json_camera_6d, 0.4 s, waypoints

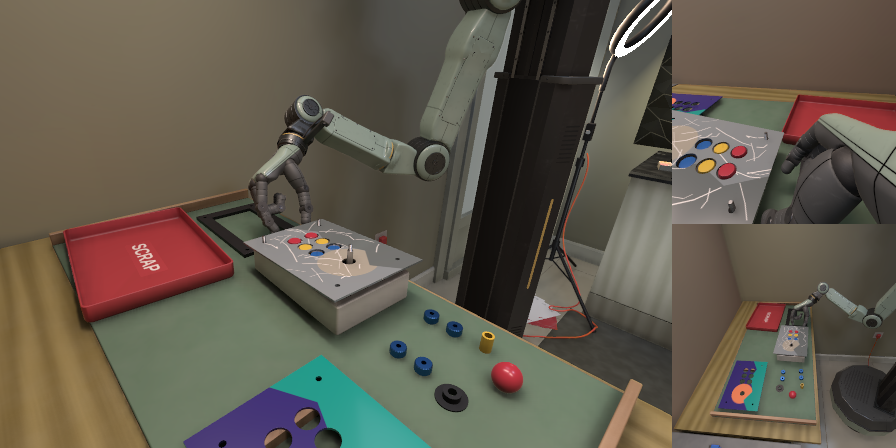R -93 -4 736, 31 95 -9, -82 22 -53, 32, tips 20 21 148, 20 90 150, 8 53 90, -13 48 80. Base. Camera 1166, 3 -91 -41
{"arm": {"position": [-0.093, -0.004, 0.736], "rotation": [0.486, -0.240, -0.840, -0.817, 0.216, -0.534], "gripper": 0.032, "thumb": [0.020, 0.021, 0.148], "index": [0.020, 0.090, 0.150], "middle": [0.008, 0.053, 0.090], "ring": [-0.013, 0.048, 0.080]}, "base": [0.000, 0.000, 0.000]}

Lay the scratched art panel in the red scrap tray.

{"arm": {"position": [-0.092, 0.003, 0.739], "rotation": [0.486, -0.234, -0.842, -0.819, 0.214, -0.533], "gripper": 0.032, "thumb": [0.019, 0.021, 0.148], "index": [0.020, 0.090, 0.150], "middle": [0.008, 0.052, 0.090], "ring": [-0.013, 0.048, 0.080]}, "base": [0.000, 0.000, 0.000]}
